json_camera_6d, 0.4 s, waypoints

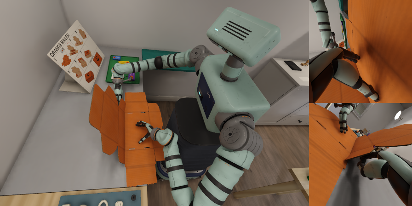R -226 -5 887, -12 86 49, 9 50 -86, 0, tips 27 65 80, 24 92 102, 5 34 54. L -85 167 773, -79 45 42, 16 81 -56, 81, tips 12 11 103, 17 -89 104, 3 -90 106. Base. Camera 1486, 14 -61 -78
{"right": {"position": [-0.226, -0.005, 0.887], "rotation": [0.989, 0.059, 0.136, 0.089, 0.501, -0.861], "gripper": 0.000, "thumb": [0.027, 0.065, 0.080], "index": [0.024, 0.092, 0.102], "middle": [0.005, 0.034, 0.054]}, "left": {"position": [-0.085, 0.167, 0.773], "rotation": [0.593, 0.375, 0.712, 0.161, 0.812, -0.561], "gripper": 0.081, "thumb": [0.012, 0.011, 0.103], "index": [0.017, -0.089, 0.104], "middle": [0.003, -0.090, 0.106]}, "base": [0.000, 0.000, 0.000]}

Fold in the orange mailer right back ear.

{"right": {"position": [-0.178, -0.023, 0.905], "rotation": [0.990, 0.099, 0.101, 0.034, 0.525, -0.850], "gripper": 0.000, "thumb": [0.027, 0.066, 0.079], "index": [0.024, 0.090, 0.103], "middle": [0.005, 0.033, 0.054]}, "left": {"position": [-0.086, 0.173, 0.781], "rotation": [0.606, 0.374, 0.702, 0.157, 0.809, -0.566], "gripper": 0.073, "thumb": [0.029, 0.006, 0.104], "index": [0.028, -0.089, 0.104], "middle": [0.003, -0.090, 0.105]}, "base": [0.000, 0.000, 0.000]}
